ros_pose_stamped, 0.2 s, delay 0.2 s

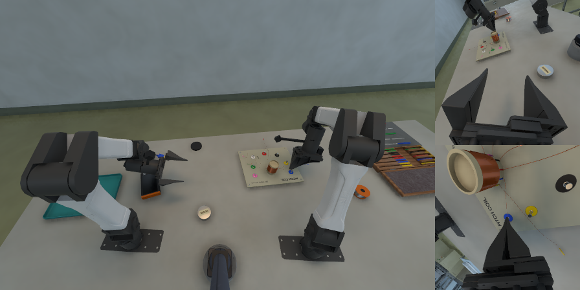R 364 -303 35, -38 11 -92, 91 -10 -39, 0. L 265 146 129, 6 -94 -33, -90 9 -42, 75. Camera -81 3 645, 68 3 -73, 4 -100 0
right_pose: {position: {x: 0.3641, y: -0.3035, z: 0.0354}, orientation: {x: -0.735, y: -0.648, z: 0.111, w: 0.169}}
right_gripper: {position: 0.0000}
left_pose: {position: {x: 0.2646, y: 0.1461, z: 0.1286}, orientation: {x: 0.451, y: -0.679, z: 0.503, w: 0.288}}
left_gripper: {position: 0.0750}

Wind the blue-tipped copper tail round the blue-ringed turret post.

right_pose: {position: {x: 0.3616, y: -0.3345, z: 0.0253}, orientation: {x: -0.745, y: -0.650, z: 0.020, w: 0.145}}
left_pose: {position: {x: 0.2646, y: 0.1459, z: 0.1286}, orientation: {x: 0.451, y: -0.679, z: 0.503, w: 0.289}}
